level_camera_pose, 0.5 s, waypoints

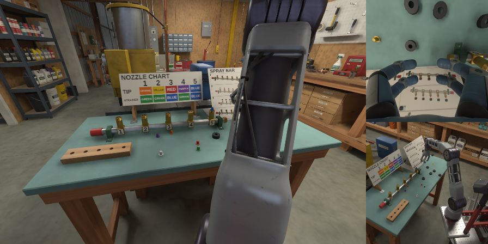R 301 259 668, -4 100 8, -98 -2 -19, 36, tips 18 -26 130, 18 26 131, -18 26 130, -18 -26 131. Base. Head -47 27. Camera 366, 0 46 89, 100 0 0
R575565417496600508402498481036t500500500i500500500m500500500r500500500 B500500500 E500500

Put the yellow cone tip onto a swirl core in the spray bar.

R605577417497600509402499481036
